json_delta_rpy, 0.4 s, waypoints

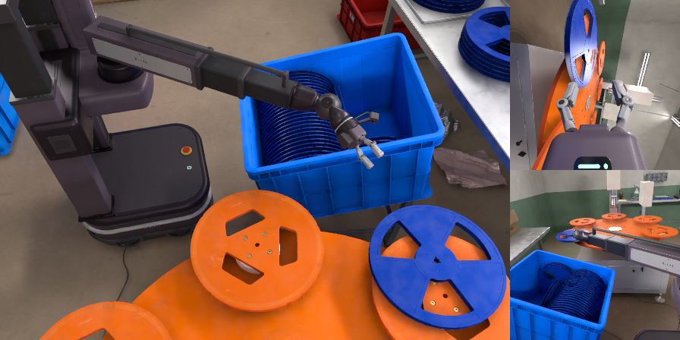R 703 -605 874, 41 -88 -24, 16 -19 97, 50. Camera 242 -1259 1809, 12 59 -80, 98 -21 -1

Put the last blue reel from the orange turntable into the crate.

{"arm": {"position": {"x": -14.1, "y": -55.9, "z": 21.1}, "rotation": {"roll": -4.1, "pitch": -6.2, "yaw": -4.1}}}
